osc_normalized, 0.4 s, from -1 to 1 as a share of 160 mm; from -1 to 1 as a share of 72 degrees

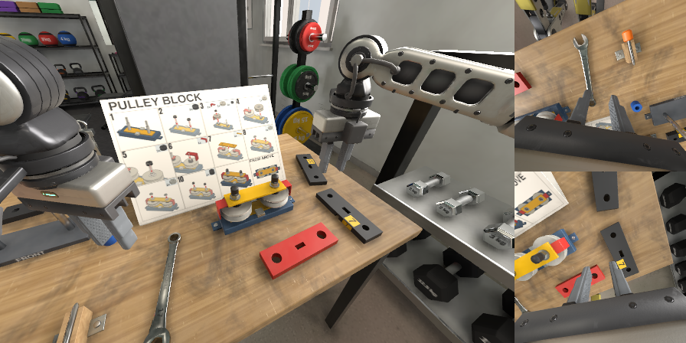R 478 -172 143, 0 1 -100, 18 -98 -1, 32. L 295 207 142, 0 0 -100, 16 99 0, 32. Base. Head 0 36. Camera 128 -1 379, 81 0 -58, -1 -100 0

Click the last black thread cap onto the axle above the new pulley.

[-0.006, -0.051, -0.004, 0.000, 0.000, 0.000, 0.42, 0.000, 0.000, 0.000, 0.000, 0.000, 0.000, 0.42, 0.000, 0.000, 0.000, 0.000, 0.000]
